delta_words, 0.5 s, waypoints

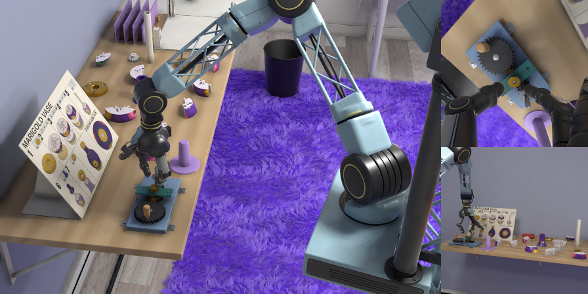R -203 1275 1547, -3 100 -1, -63 -1 78, 37, tips 0 -31 176, 30 122 160, 0 29 178, -30 122 159. Base. Camera 1388, 0 60 80, 100 0 0

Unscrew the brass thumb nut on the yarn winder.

R left 4 down 6 away 2 tipaway 1 ccw 2 tipright 2 open 1t500500500i500504496m500500500r500504496 B500500500
